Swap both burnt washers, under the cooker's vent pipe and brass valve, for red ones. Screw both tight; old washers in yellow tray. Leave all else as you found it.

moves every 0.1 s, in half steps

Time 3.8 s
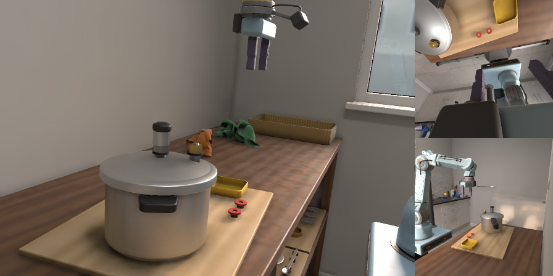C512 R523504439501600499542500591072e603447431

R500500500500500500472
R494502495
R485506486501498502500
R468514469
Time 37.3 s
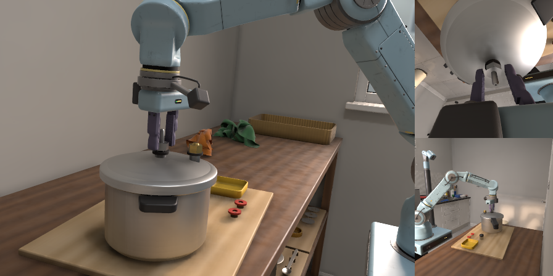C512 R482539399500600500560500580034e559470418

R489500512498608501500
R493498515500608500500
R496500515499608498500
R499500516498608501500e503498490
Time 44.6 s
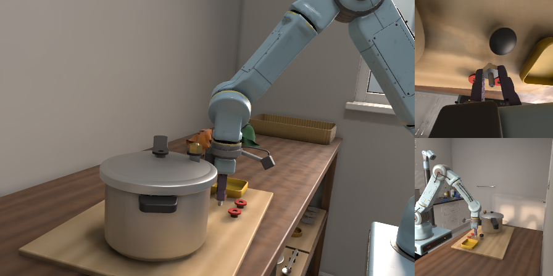C512 R514575439500600500498500600022e569463442

R500510500
R500508500
R500506500
R500500500
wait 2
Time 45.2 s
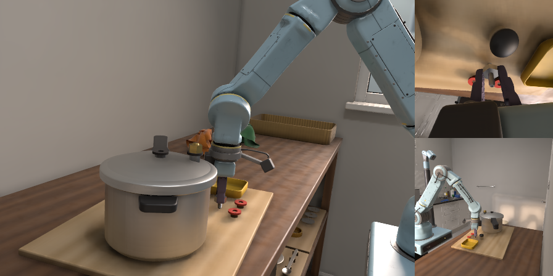C512 R514576439500600500498500600022e568464442

hold
hold
hold
R500500500500500500513
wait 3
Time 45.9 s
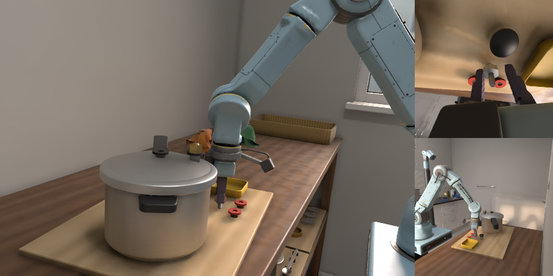C512 R514576439500600500498500600035e568464442

hold
hold
R499498496500500500504
R500494493
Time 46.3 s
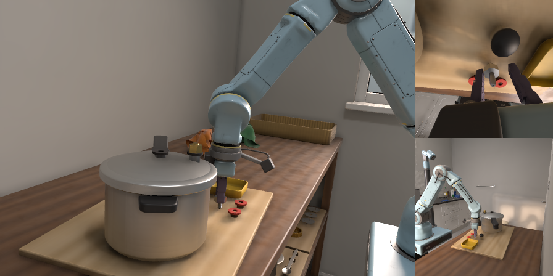C512 R514576438500600500498500600039e568464442

R501486494
R500478500
R500462500
R500448500
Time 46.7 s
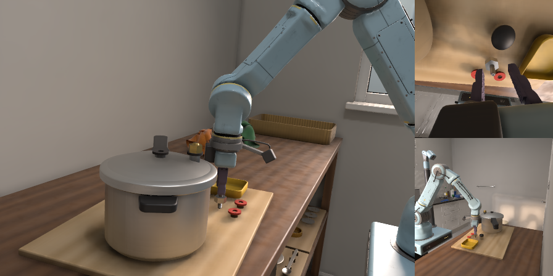C512 R514569438500600500498500600039e571461441

R498428497500504500500
R494416492499508498500
R486408480499510498500
R475406468500512500500
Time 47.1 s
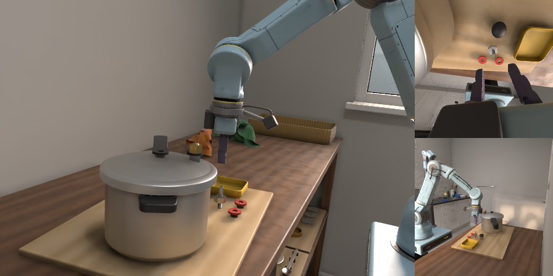C512 R511550435500600500504500600039e579456438

R462416453500516500500
R454428442500516500500
R443444430500514500500
R439462423500514500500
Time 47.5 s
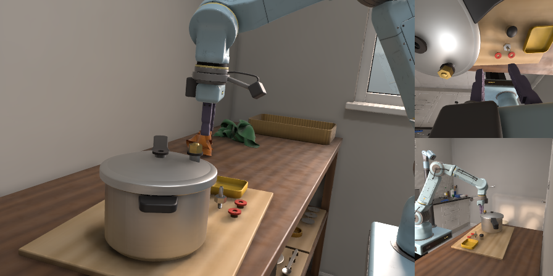C512 R501535422500600500516500599039e578456432

R434478417499516498500
R434492417499516498500
R436502420500514500500
R443512430498514501500
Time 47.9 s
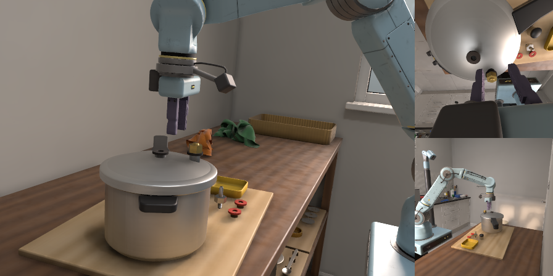C512 R487534404501600500527500596039e565464424

R460514450498512501500
R475514471500508500500
R491508487501504502500
hold
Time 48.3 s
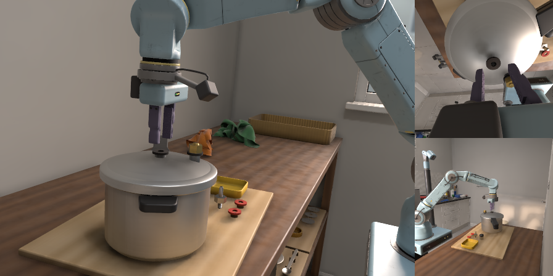C512 R482536398500600501532499595039e559469420

R500500500
hold
R500502500
R503510500
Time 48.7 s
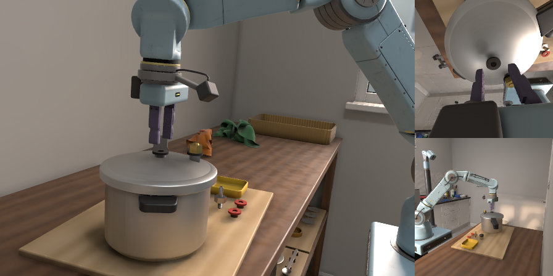C512 R482537398500600500532500595039e559469420

R501520502
R500526500
R500524500
R501514502
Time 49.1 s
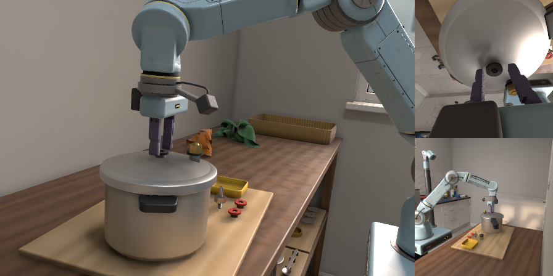C512 R482542399500600500532500595039e558470420

R502506506
hold
hold
hold
R500500500498500501483
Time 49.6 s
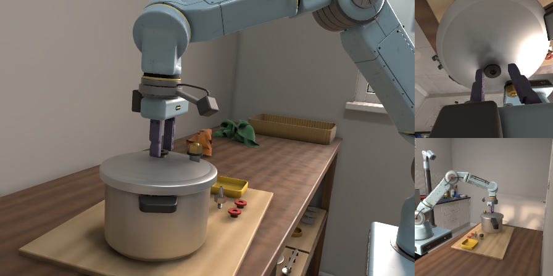C512 R482542399500600500532500595039e558470420

hold
hold
hold
hold
